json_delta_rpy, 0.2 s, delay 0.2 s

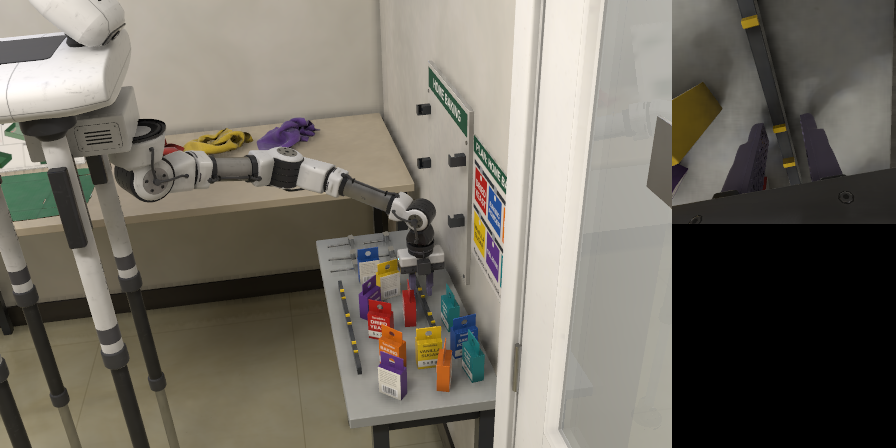R 866 -4 23, 0 -1 -100, 100 -2 0, 30. Base. Camera 506 -1520 1093, 9 87 -48, 99 -14 -7

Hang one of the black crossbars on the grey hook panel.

{"arm": {"grip": 0.00}}
